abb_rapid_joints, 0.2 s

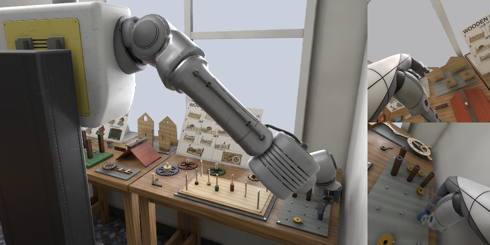R joints -23 51 -2 91 27 -36 41, 374 -679 40, 0 0 -100, 88 -48 0, 2, tips 16 37 134, 17 64 135, 7 47 79, -11 43 70. L joints 79 66 -88 122 47 -65 87, 649 201 370, 0 0 -100, -100 0 0, 104, tips 9 10 133, 25 -112 135, 6 -113 135, -11 -113 131. Torso joints 912. Base. Camera -565 -525 607, 90 32 -29, 33 -94 -2
T_ROB_R: MoveAbsJ [-22.7,51.4,-2.3,91.4,26.6,-35.6,40.8], vmax, fine, tool0;
T_ROB_R: g_MoveTo 2.1;
T_ROB_R: Set_thumb [16.3,37.2,134.2];
T_ROB_R: Set_index [17.2,64.2,135.3];
T_ROB_R: Set_middle [6.8,46.9,79.4];
T_ROB_R: Set_ring [-10.7,43.4,70.3];
T_ROB_L: MoveAbsJ [79.4,66.2,-88.2,122.5,46.6,-65.4,87.5], vmax, fine, tool0;
T_ROB_L: g_MoveTo 103.7;
T_ROB_L: Set_thumb [8.8,9.9,133.1];
T_ROB_L: Set_index [24.9,-112.5,134.8];
T_ROB_L: Set_middle [6.5,-112.5,135.3];
T_ROB_L: Set_ring [-11.4,-113.2,131.3];
Set_torso [911.7];
Set_base [0.0,0.0,0.0];

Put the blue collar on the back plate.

T_ROB_R: g_MoveTo 0.0;
T_ROB_R: Set_thumb [17.2,48.6,130.8];
T_ROB_R: Set_index [18.7,53.8,132.0];
T_ROB_R: Set_middle [6.8,46.8,76.3];
T_ROB_R: Set_ring [-10.7,43.4,67.3];
Set_base [-0.1,0.2,0.0];
